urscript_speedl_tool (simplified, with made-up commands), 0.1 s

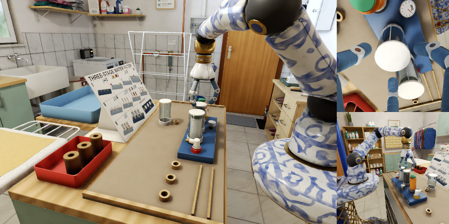R 132 246 745, 0 100 1, 35 0 -94, 69, tips 0 -43 146, 37 21 146, -37 21 146. Base. Camera 422, 1 37 93, 100 -2 0

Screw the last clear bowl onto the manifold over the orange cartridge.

speedl(in_tool([-0.009, -0.034, -0.034, 0.01, 0.00, -1.95]), a=5)
rq_move(131)
set_thumb([0.000, 0.000, 0.000])
set_index([0.000, 0.000, 0.000])
set_middle([0.000, 0.000, 0.000])
set_base([0.000, 0.000, 0.00])
